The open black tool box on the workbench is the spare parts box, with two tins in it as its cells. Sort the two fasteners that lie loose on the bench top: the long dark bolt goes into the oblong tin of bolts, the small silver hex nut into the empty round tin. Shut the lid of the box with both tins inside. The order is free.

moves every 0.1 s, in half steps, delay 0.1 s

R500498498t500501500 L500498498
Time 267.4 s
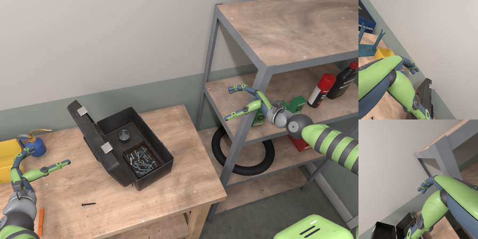C550 R557671420412542522522496597118t515472641i523610644m506610644e653636304 L410684366538529588593488464118t515527641i523390644m506390644e471630242

R496508498500498498500t500506502i500494500m500494500
R490520498502496492500t500511502i500488500m500488500
R476544499503492484500t500511504i500488500m500488500
R462568500505488474500t500512501i500488500m500488500
R450590504505484468500t500510500i500488500m500488500 L502500500
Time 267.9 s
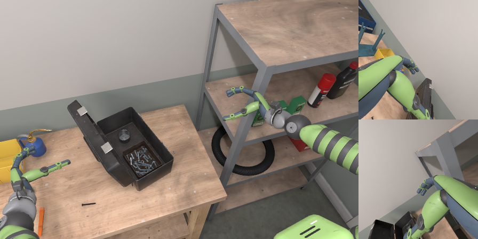C550 R555676420414546520519494598100t515483644i523598644m506598644e650635307 L410684366538529588593488464118t515527641i523390644m506390644e471630242

R444602506508482462500t500505498i500488500m500488500 L502500500
R448600508507484464500t500504499i500488500m500488500
R456590510507486470500t500505501i500488500m500488500
R464578511505488474500t500508499i500488500m500488500
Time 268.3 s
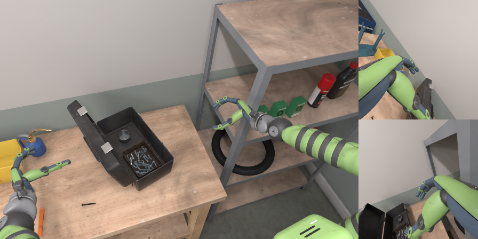C550 R546694421424563514507487599079t515489646i523582644m506583644e641632317 L410684366538529588593488464118t515527641i523390644m506390644e471630242

R465576513505488476500t500508499i500488500m500488500
R463586519505486472500t500506500i500488500m500488500
R459600524505486468500t500509501i500495500m500494500e445506584
R457608530505486466500t500512502i500495500m500495500
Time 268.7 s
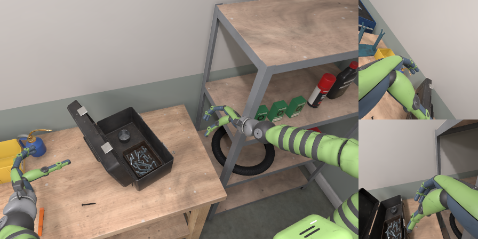C550 R540709423433574510496483599052t515500645i523567644m506567644e632631329 L410684366538529588593488464118t515527641i523390644m506390644e471630242

R456614536505484464500t500512501i500497500m500497500
R454618540505482464500t500512501m500497500
R454612542507482464500t500501500i500498499
R456610542507484466500t500510501i499492497m500495498
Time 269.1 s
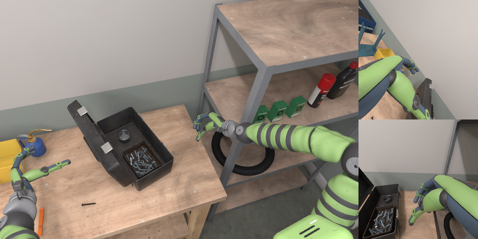C550 R532729429449586507483483597034t515514646i523563644m506563644e618635345 L410684367538529588593488464118t515527641i523390644m506390644e471630242

R456610542507484466500t500504500i500499500m500499500
R454610544505484468500t500506501i500498500m500499500
R452608546505484468500t500500499i501504502m500502501
R452608548505484468500
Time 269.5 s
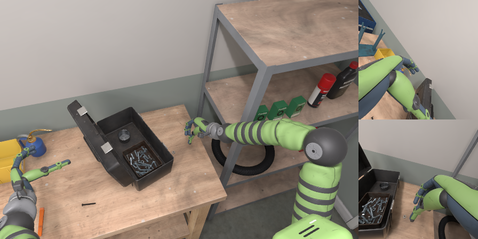C550 R525750437467594506470484594026t515520647i523560643m506561643e599642357 L410684366538529588593488464118t515527641i523390644m506390644e471630242

R454606546507484468500
R456602546507484470500i500501500
R460590540505486474500t499499500
R469568531505490480500
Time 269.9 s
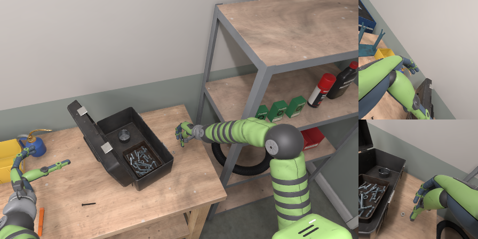C550 R518768446485599507458487590027t516520647i523563644m506562644e578653365 L410684366538529588593488464118t515527641i523390644m506390644e471630242

R481544519503494486500
R492520510
hold
hold
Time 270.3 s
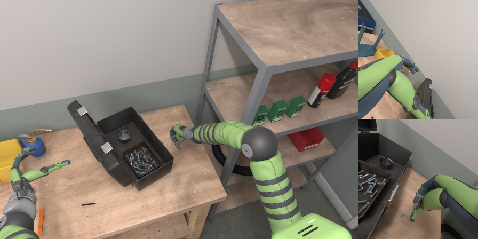C550 R515776449492599507454490588028t515519647i523563644m506562644e570658367 L410684366538529588593488464118t515527641i523390644m506390644e472630242

R502498498
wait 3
R504496498
hold
hold
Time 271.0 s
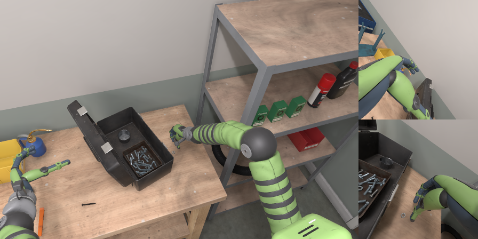C550 R515776449492599507454490588028t515519647i523563644m506562644e570657366 L410684366538529588593488464118t515527641i523390644m506390644e471630242

hold
R502502498500496500500
R500508498498490498500
R498516498494480496500
R494524498490472494500
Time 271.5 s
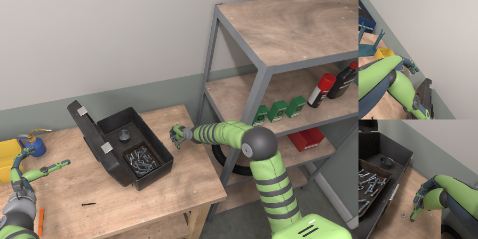C550 R515777449493600507451491587028t515519647i523563644m506562644e572658369 L410684366538529588593488464118t515527641i523390644m506390644e471630242

R494530498488466492500
R494532498488464492500
R494532498488464492500
R494532498490466494500
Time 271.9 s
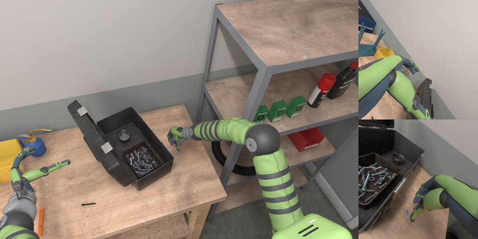C550 R513783448498600499434499575029t515519647i523563644m506562644e578664377 L410684366538529588593488464118t515527641i523390644m506390644e471630242

R494536498492474496500
R496538500496484498500
R498538498498492498500
R500534498
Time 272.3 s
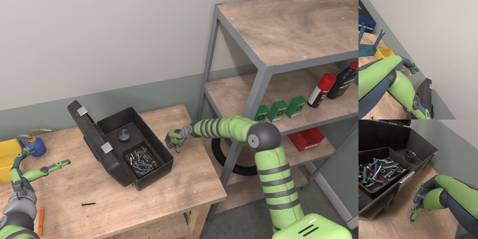C550 R512789448501600495424505565029t515519647i523563644m506562644e581671383 L410684366538529588593488464118t515527641i523390644m506390644e472630242

R502528498
R502522498
R502512500
R502506498
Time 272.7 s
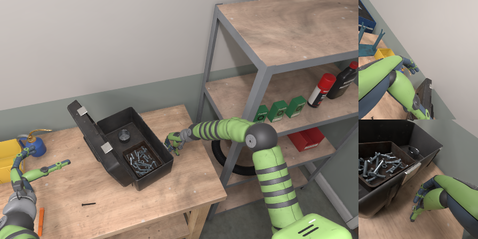C550 R512794448502600495423505564028t515519647i523563644m506562644e580674384 L410684366538529588593488464118t515527641i523390644m506390644e472630242

hold
Rm500501500
hold
Rt500503500i500498500m500498500
Rt500505500i500495500m500496500
Rm500495500
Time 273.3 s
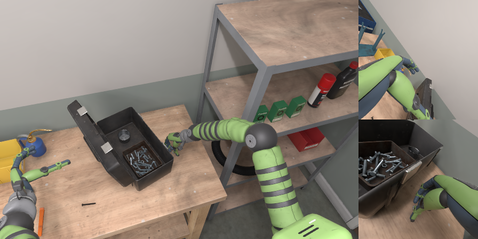C550 R512794448502600495423505564025t515521647i523560644m506561643e580674385 L410684366538529588593488464118t515527641i523390644m506390644e471630242

Rt500505500i500495500m500495500
Rt500505500i500495500m500495500
R502502498t500505500m500495500
Rt500505500i500495500m500495500
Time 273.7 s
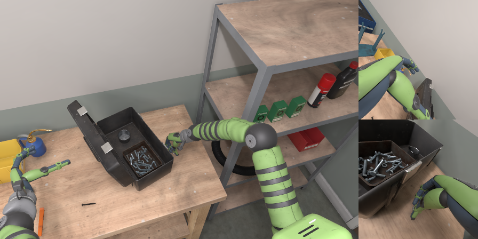C550 R512795448502600495423505564015t514524646i523554644m506554644e580674385 L410684366538529588593488464118t515527641i523390644m506390644e471630242

Rt500505500i500495500m500495500
Rt501500500i499500500m500495500
Rt501503500i499499499m500500499
Rt501510500i499496498m500499498
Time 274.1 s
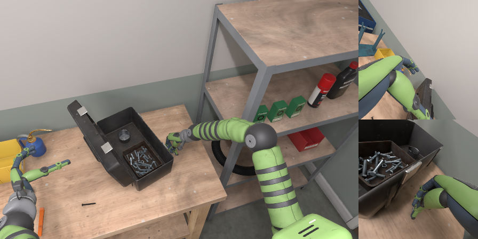C550 R512794448502600495423505564012t515525646i523552644m506550644e580674385 L410684366538529588593488464118t515527641i523390644m506390644e471630242

Rt501516500i499492497m500498498
Rt501516500i498491497m500496499
Rm500495498
hold
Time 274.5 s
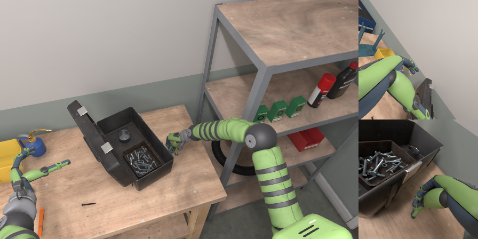C550 R512795448502600495423505564009t514527647i523551643m506552644e580674384 L410684366538529588593488464118t515527641i523390644m506390644e471630242

Ri499493497
hold
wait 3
R502488498
R502472498
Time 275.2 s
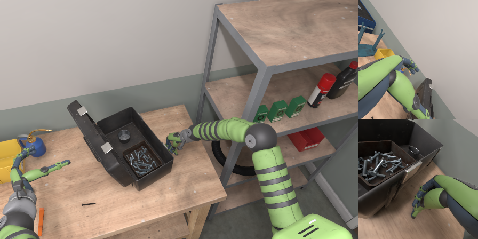C550 R512794448502600495423505564009t514527647i523551643m506552644e580674385 L410684366538529588593488464118t515527641i523390644m506390644e471630242

R502444498
R502426498m500492497
R502426498
R502444498
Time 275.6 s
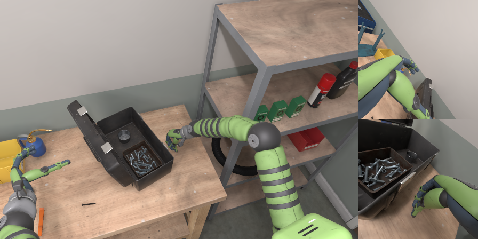C550 R512784448502600495424505564006t515529647i523549643m506552644e581667380 L410684366538529588593488464118t515527641i523390644m506390644e472630242

R502468498
Rt501513499i498494497m499494497
hold
hold
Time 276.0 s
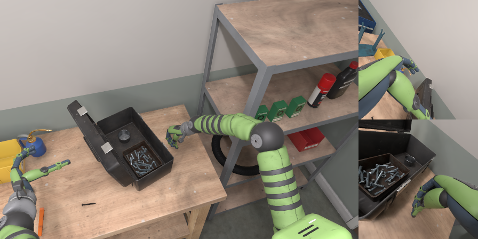C550 R512780448502600495424505564006t514530647i522549643m506552645e582665379 L410684366538529588593488464118t515527641i523390644m506390644e471630242

Rt501510499i499495498m500495497
R500498500500500502500t501507500i500496499
R494490506500502506500
R485478513500506512500
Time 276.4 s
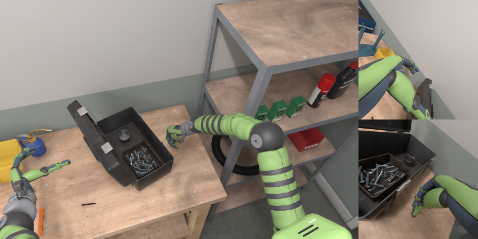C550 R512780448501600495424505564006t515530646i523549643m506553645e582665379 L410684366538529588593488464118t515527641i523390644m506390644e472630242

R471458523499508522500t501510499i499495498m500494497
R459440532501512530500
R447422536501514532500
R435412533503514530500
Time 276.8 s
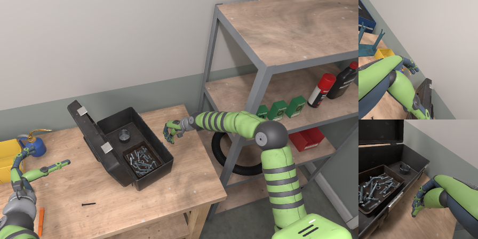C550 R505771453486599495428494569005t515530646i523548643m506553645e587667382 L410684366538529588593488464118t515527641i523390644m506390644e472630242

R419414527501514528500
R407428524501512526500
R393452522501510522500
R383472519501508516500 L502498498
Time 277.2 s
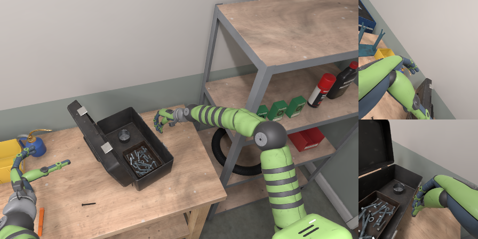C550 R488758458470595496435483574005t515531646i523548643m506553645e582668381 L410684366538529588593488464118t515527641i523390644m506390644e472630242

R379492519502506512500
R377504519502506508500t501511500i498494498m500493497
R379518519502506508500t501512500
R381530517504506508500t501514500i498493497m500492497
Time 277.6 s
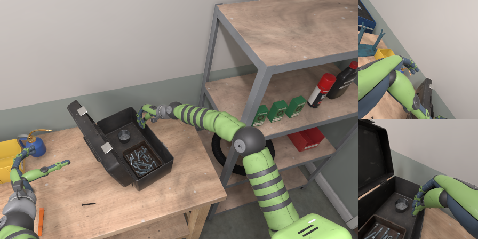C550 R466758462465594498439479577005t514531646i522548643m506553645e565679381 L410684366538529588593488464118t515527641i523390644m506390644e472630242

R395552520504506508500m500492496
R413572521
R443592520t502513499
R469598515
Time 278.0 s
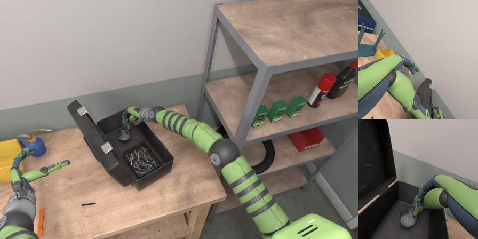C550 R449769465462593499441477578005t514531647i522548643m506553645e551699381 L410684366538529588593488464118t515527641i523390644m506390644e472630242

R490586510
R498568506t502511499i499495497
R502550504500502502500t502509500i500496498m499493497
R502544500
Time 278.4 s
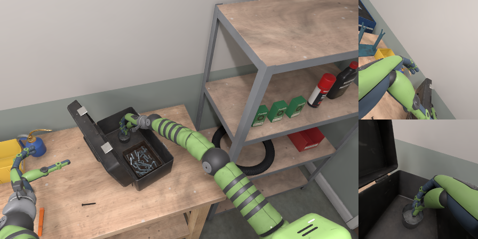C550 R447782467462592500442476578005t514530646i522547643m506553645e548709382 L410684366538529588593488464118t515527641i523390644m506390644e472630242

R502538498i499497499
R502532498
R504522498
hold
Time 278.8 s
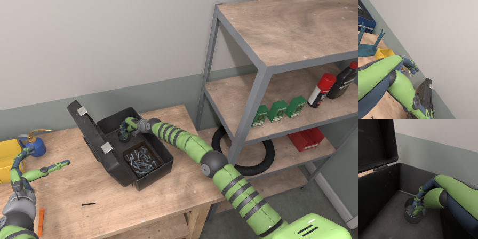C550 R447789467462592499442476578005t515531647i522547643m505553646e548716383 L410684366538529588593488464118t515527641i523390644m506390644e472630242

hold
hold
Rt501507500i500498499m500494497
Rt501501500i500503500m501499498
Rt500494500i501509501m501504498
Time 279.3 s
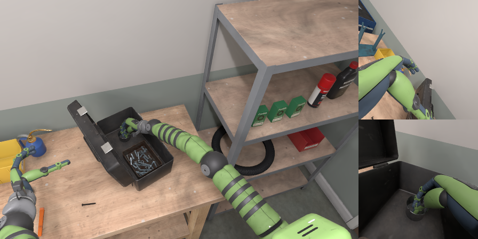C550 R447790467461592500442476578005t515531647i523548643m506553646e548716383 L410684366538529588593488464118t515527641i523390644m506390644e472630242

Rt500492500i501511501m500506498
Rt500491500m500506499
Rt500491499m500506500
Rt500491499m500506501
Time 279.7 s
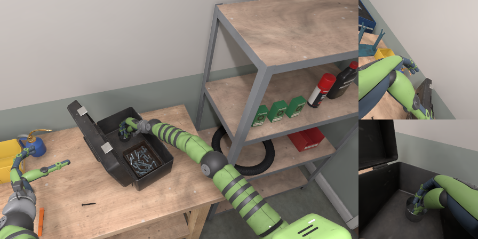C550 R447789467461592500443476578016t514527647i524559644m506557642e548716383 L410684366538529588593488464118t515527641i523390644m506390644e472630242

Rt501491499i499500500
Rm500505502
Rt501491500
Rm499505503
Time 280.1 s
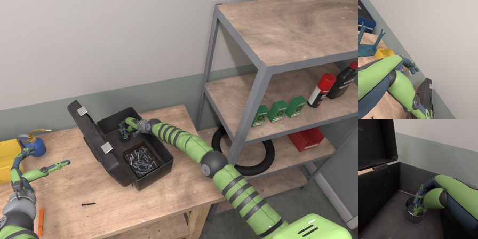C550 R447789467461592500443475578018t515525646i523559644m506558642e548716383 L410684366538529588593488464118t515527641i523390644m506390644e472630242

Rt500491499
R502498496
R504484496t501491499m500506503
R506458494t501490499
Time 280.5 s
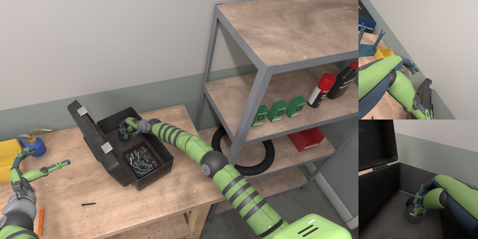C550 R447788467461592500443475578020t515524647i523559644m506558643e548716383 L410684366538529588593488464118t515527641i523390644m506390644e472630242

R512428492
R523404487t500497500m500501500
R539392480t499508500i500496499m500495498
R551394472t499502500i501500500m500496498
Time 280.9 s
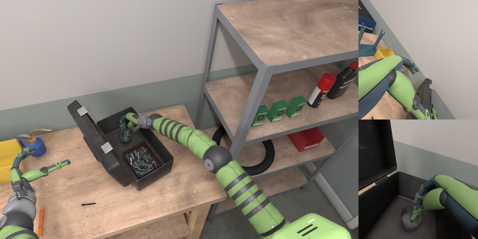C550 R449777466461592500443476578028t516518647i523559644m506563645e550706382 L410684366538529588593488464118t515527641i523390644m506390644e472630242

R555400470t500503500i500499499
R549418474t500501500i500502500
R537438479
R525462487
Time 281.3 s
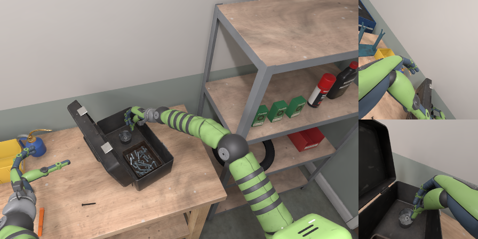C550 R458760461461592500443476578021t515523647i523558643m506559643e560682380 L410684366538529588593488464118t515527641i523390644m506390644e472630242

hold
R506492496
hold
hold
R516496491 L504510500496502504500t500498501i500503500m500503500
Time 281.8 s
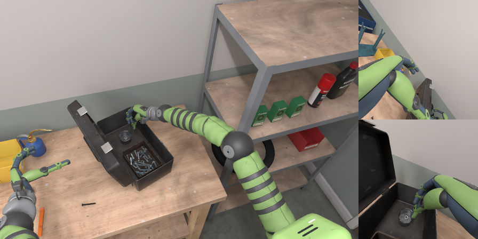C550 R460757460461592500442476578021t515523647i523559643m506559643e562680379 L410684366538529588593488464118t515527641i523390644m506390644e472630242

R535494483500500502500 L504524502492504510500t500493502i500508500m500508500
R563490469500502506500 L504548504485510517500t500489502i500512500m500512500
R586488457498504508500 L504566506481512523500t500490502i500512500m500512500
R604484444498504508500 L506582508477516527500t500492502i500512500m500512500
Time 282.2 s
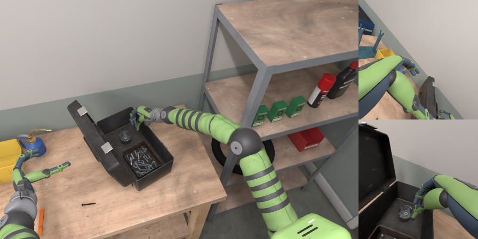C550 R466757457460592500443475579021t515523647i523559643m506559643e567675380 L410690367539536585592492461104t515518643i523400644m506400644e470631244

R611484436498504508500 L506588510475516529500t500490500i500512500m500512500
R613482433496502508500 L506590510473516531500i500512500m500512500
R613482429496502508500 L506592510473516531500i500512500m500512500
R611480428496504506500 L506592510473516531500t500495501i500512500m500512500
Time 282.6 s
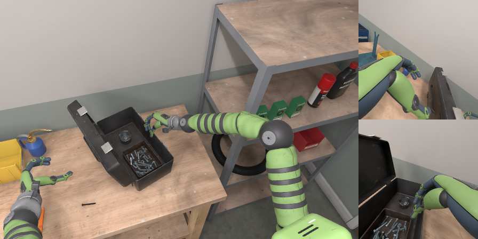C550 R487753445455589500447473581021t515523647i523559643m506559643e595662380 L410709368538558572588502452077t515509646i523418644m506417644e463632250

R609480424496504506500e621464475 L506592510473518531500i500512500m500512500
R607480424496504506500e617468469 L506592510473518533500t500492499i500512500m500512500
R609480426494504506500e618472465 L508592512473516533500t500494500i500512500m500512500
R611476432496504506500e614472457 L508592512473516531500t500491501i500511500m500512500
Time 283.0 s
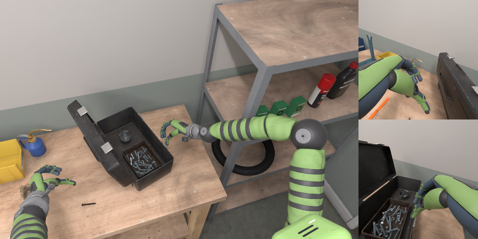C550 R503751434452588500450473582021t515523647i523559643m506559643e611657376 L411724369534573559582508443057t515503645i523431644m506431644e458634255

R612476440496504504500e610474450 L508590512473516531500t500488502i500505500m500505500
R606478450 L506586508475516527500t500488501i500504500m500504500
R598480458496502502500 L506578508477514525500t500488501
R594480464 L506574508479512525500t500488500
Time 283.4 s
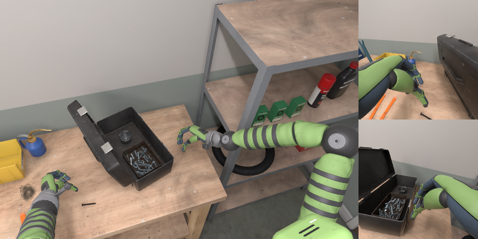C550 R524746424450586499453473584021t515523647i523559643m506559643e634651366 L411743371524587542574512433033t515487646i523440644m506440644e451637266

R593478468e575484437 L506574508479512525500t500498500i500502499m500501499
R597478470e571484433 L508574508479514525500t500490501i499507497m500504498
R591478472498500500500e567488435 L506568506479512523500t499497500i500499500m501500500
R583482475e566496443 L504562506481512521500t500493500i500502500m500501500
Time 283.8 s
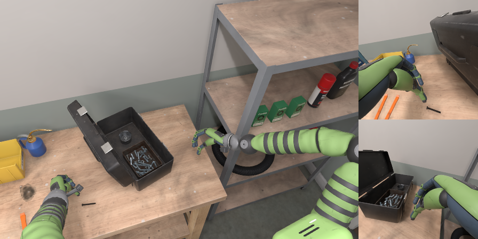C550 R540743418450586499453474584021t515523647i523559643m506559643e647648354 L412757372514595529566513426019t515478647i523445642m506443643e452639279

R577482479 L504556508483510521500t500501499i501496501m500498501
R575484481 L504556506485510519500t500501500i500498501e538512592
R575482481498502500500 L504554506485510519500t500501500e548514596
R575484481 L504554504485510517500e550520598
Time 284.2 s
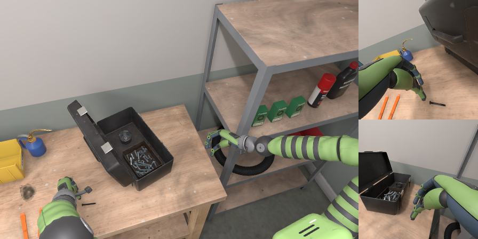C550 R553740415450586498454474585021t515523647i523559643m506559643e658650345 L412767373504598518560512421022t515478647i523441644m506441643e457641294

R577482481 L504550506485508517500e552522594
R585480479 L504542504487506514500e549522582
R591478478498500502500 L504532504490506512500e545522570
R601476474e595560422 L502522500494504508500e534518549
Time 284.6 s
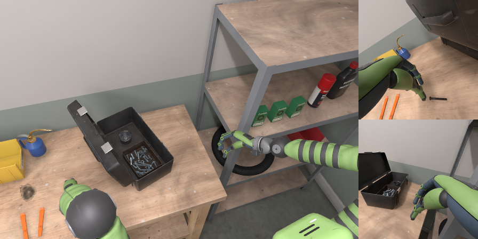C550 R567737412450586498454475585021t515523647i523559643m506559643e671654334 L412775374496599510555511417022t515478647i523441644m506441643e465644309

R611474472498502502500e598570412 Le521512529
R619474471e594578402 L500504498
R623472469e584582397 L500500498500500502500
R619472471
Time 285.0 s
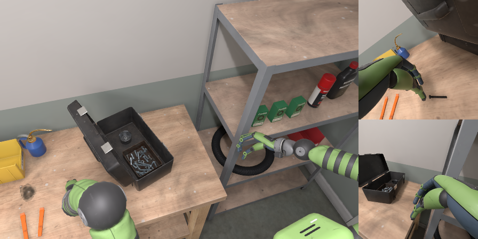C550 R587732408449586498455475586021t515523647i523559643m506559643e688667318 L412777374494599509554510417022t515478647i523441644m506441643e468646312

R615474473498500500500
R597478476
R573482479
R545488486
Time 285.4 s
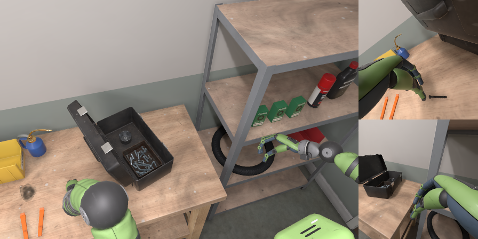C550 R605728404449586498456475586021t515523647i523559643m506559643e697679304 L412777374494599509554511417022t515478647i523441644m506441643e469646313

R520494493500500500500
R506496496
hold
hold
hold
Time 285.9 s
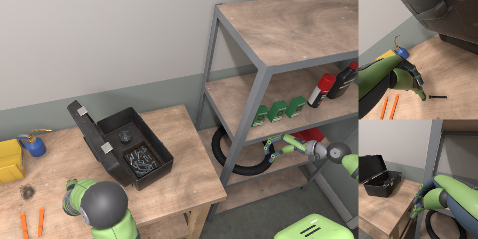C550 R608728403449586498456476586021t515523647i523559643m506559643e697681302 L412777374494599509554511417022t515478647i523441644m506441643e469646313

hold
R496498496 L498498494
hold
R496498496
hold
L500498498
hold
L500500498
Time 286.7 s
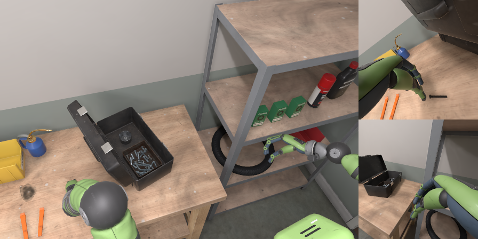C550 R608728403449586498456476586021t515523647i523559643m506559643e697680302 L412777373494599509554511417022t515478647i523441644m506441643e469646313

L498508498496500496500
L498520500490500492500
L496538502482500487500
L494552502477500485500
L494558502479500485500
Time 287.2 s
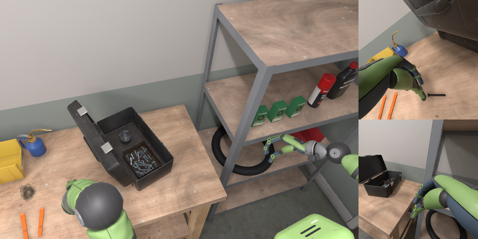C550 R608728403448586498456476586021t515523647i523559643m506559643e697681302 L412781374499600502555502416022t515478647i523441644m506441643e462649313

L494554502484500489500
L496546500
L498538500
L500532498
